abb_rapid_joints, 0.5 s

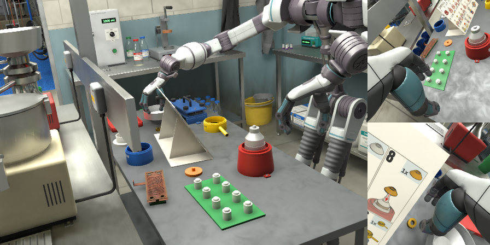R joints 42 65 -40 98 46 -54 38, 693 -490 125, 0 0 -100, 99 -12 0, 48, tips 21 24 153, 34 92 155, 9 93 155. L joints 93 89 -86 100 116 -57 -49, 569 539 304, 1 0 -100, -65 76 -1, 69, tips 21 -13 153, 34 -102 155, 9 -103 155. Torso joints 542. Base. Camera 1266 1349 716, -35 -88 -34, -91 40 -9
T_ROB_R: MoveAbsJ [42.5,65.5,-40.3,97.7,46.2,-54.1,38.0], vmax, fine, tool0;
T_ROB_R: g_MoveTo 48.2;
T_ROB_R: Set_thumb [21.4,23.8,153.2];
T_ROB_R: Set_index [33.8,91.9,154.7];
T_ROB_R: Set_middle [8.7,92.8,154.5];
T_ROB_L: MoveAbsJ [93.3,89.0,-86.3,99.7,115.9,-56.7,-48.5], vmax, fine, tool0;
T_ROB_L: g_MoveTo 69.1;
T_ROB_L: Set_thumb [21.1,-12.9,153.0];
T_ROB_L: Set_index [33.6,-102.3,154.8];
T_ROB_L: Set_middle [8.6,-102.5,154.8];
Set_torso [542.4];
Set_base [0.0,0.0,0.0];

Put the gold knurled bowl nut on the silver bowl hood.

T_ROB_R: MoveAbsJ [41.4,64.5,-40.6,96.4,44.7,-52.4,38.2], vmax, fine, tool0;
T_ROB_R: g_MoveTo 48.3;
T_ROB_R: Set_thumb [21.3,23.5,153.2];
T_ROB_R: Set_index [33.7,91.9,154.8];
T_ROB_L: g_MoveTo 69.7;
T_ROB_L: Set_index [33.6,-102.5,154.8];
T_ROB_L: Set_middle [8.5,-102.8,154.8];
Set_base [-0.1,-0.1,0.0];
